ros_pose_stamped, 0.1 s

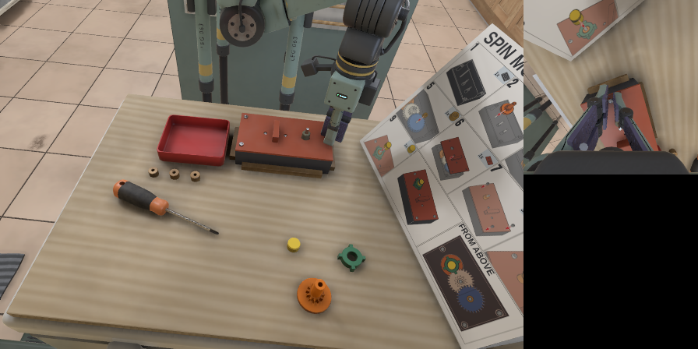R 549 238 79, 0 0 -100, 95 -31 0, 8. Base. Camera 1032 135 516, -63 -3 -78, -14 99 7
pose: {position: {x: 0.5488, y: 0.2381, z: 0.0793}, orientation: {x: 0.809, y: 0.588, z: -0.002, w: 0.002}}
gripper: {position: 0.0079}
base: {forward: 0.0000, left: 0.0000, turn_left: 0.000}

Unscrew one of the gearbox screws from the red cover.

pose: {position: {x: 0.5458, y: 0.2381, z: 0.0793}, orientation: {x: 0.626, y: 0.780, z: 0.001, w: -0.001}}
gripper: {position: 0.0000}
